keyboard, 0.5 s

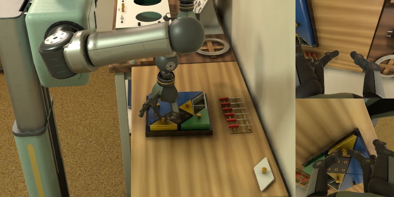R 13 967 1345, -8 100 3, -87 -8 48, 9, tips 0 -14 144, 23 78 145, 0 12 146, -23 78 145. L 123 882 1739, 0 99 -16, 1 16 99, 29, tips 0 24 145, 23 -103 129, 0 -23 146, -23 -97 134. Camera 1036, -2 55 84, 100 4 0

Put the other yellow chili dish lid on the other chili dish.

R> f1 z3 thumb 0 -20 10 middle 0 31 17
